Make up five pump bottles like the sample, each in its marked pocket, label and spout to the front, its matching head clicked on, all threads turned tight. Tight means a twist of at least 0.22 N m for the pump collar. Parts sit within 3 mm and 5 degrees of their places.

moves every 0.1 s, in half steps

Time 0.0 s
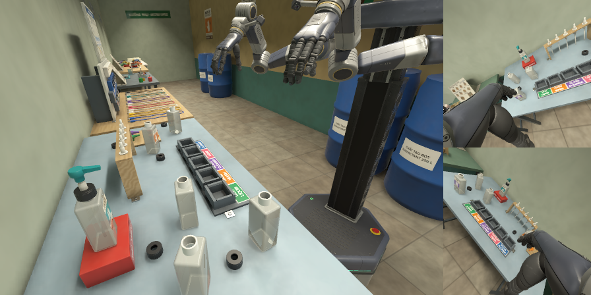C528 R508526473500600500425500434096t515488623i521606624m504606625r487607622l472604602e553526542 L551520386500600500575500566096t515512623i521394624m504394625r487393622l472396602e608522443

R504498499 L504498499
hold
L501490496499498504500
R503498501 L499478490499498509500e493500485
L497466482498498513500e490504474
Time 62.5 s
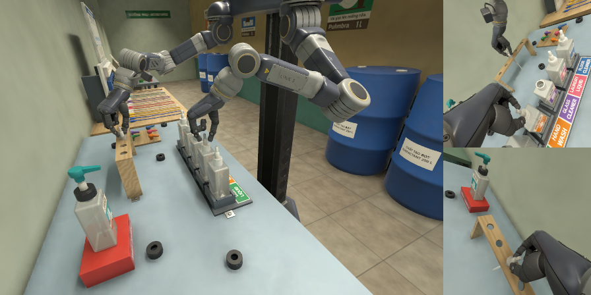C528 R414561405500600500441500419001t515535624i516558625m506544569r491540561l479540555e433519505 L486560384500600500599500489008t515469624i516436625m507456568r490459560l478460554e583538386

R501438502m500500497r499500497l500500498e489468493 L507462481500494500500t499509500i499493500m500501504r500500503
R501414502e485452492 L512456463500488500500t500504500i500498500m499501505r500500503
R501400502m500500497r500501497l500501498e486446488 L516460438500478500500t500510500i500491500l500500502
R503396501e489446485 L520470423500472500500t501503500i500498500m500500502r500500502
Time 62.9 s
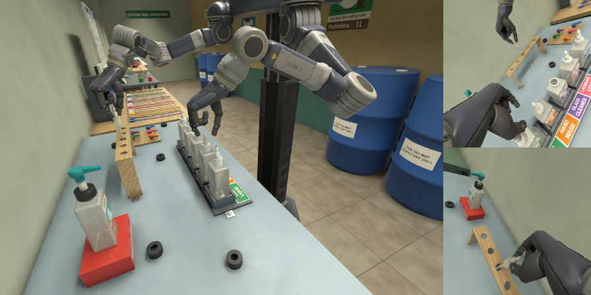C528 R414545405500600500441500419001t515535624i516558625m507544566r490540558l479540553e430510504 L488552376500600500600500498017t515475625i515430625m506457573r490459563l479460556e583534382

R503396503m500500497l500501498e492446481 L523476413500470500500t500510500i499490500m500500502l500500502
R507398502500498500500e495444483 L525476413500470500500t500503500i500498500r500500502l500500502
R526414502500490500500m500501498r500502499l500501499 L523476413498470501500t500510500i500491500
R549434504500482500500 L521478420498472501500t500502500i500498500r500501501
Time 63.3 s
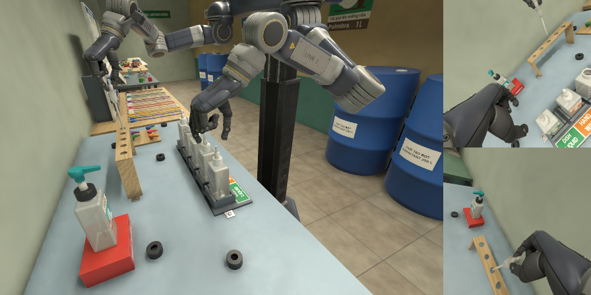C528 R416524405500600500444500417001t515535624i516558625m507544563r490542556l478541551e428499501 L493547356500600500598500521028t515483625i515423626m506457574r490459565l478460559e585529380

R578460503500470500500 L516484438500480500500t500506500i500494500r500501501l500501501e502478487
R603480501500460500500 L511488461499486498500
R616492504500454500500 L507494481
R621496504500452500500e506510486 L501496497498498501500
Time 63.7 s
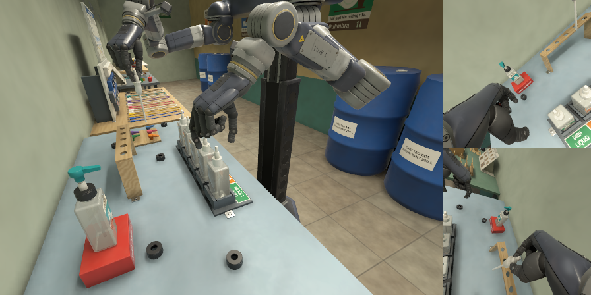C528 R440518405499600500473499404002t515535624i516558625m507545563r490543556l478542551e429499500 L496545346501600501595499532037t515489625i515417626m506457574r490460566l478461560e586526378

R623498504501452497500e508506479
R623498504501452497500e511508474 L501500504
R618500503500454500500e513508469
R612506503500456500500e513508469
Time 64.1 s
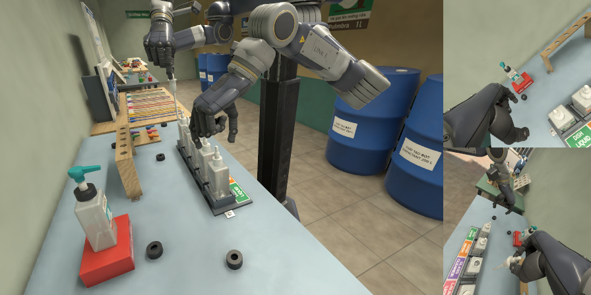C528 R466518405499600500508500400002t515535624i516558625m507545563r490543556l478542551e431500495 L496545346500600500595500532037t515489625i515417626m506457574r490460566l478461560e586526378

R587522502499466498500
R559538502499476498500
R528542504
R510534505
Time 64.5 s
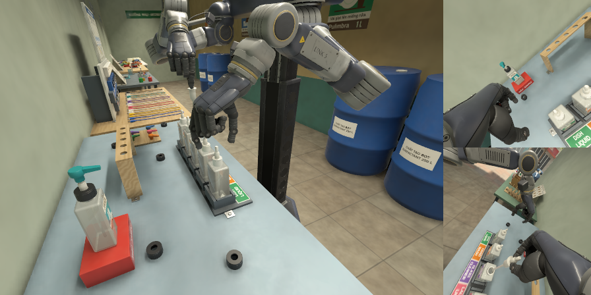C528 R477526405500600500523500403002t515535624i516558625m507545563r490543556l478542551e433505492 L496545346500600500595500532037t515489625i515417626m506457574r490460566l478461560e586527378

R501520504500500500500
hold
hold
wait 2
R499498504
